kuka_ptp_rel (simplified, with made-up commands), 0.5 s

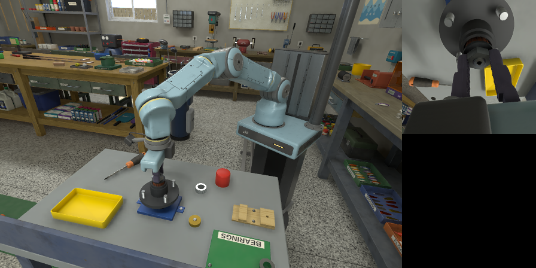R joints 2 64 16 47 -39 83 -142, 756 42 122, 1 1 -100, 78 62 1, 24. Torso joints 578. Camera 1024 470 505, -63 -63 -46, -72 70 3

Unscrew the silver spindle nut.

PTP_REL {A1 2.97, A2 1.65, A3 9.11, A4 -1.34, A5 -9.98, A6 2.64, A7 -13.23}
GRIP(0.0)
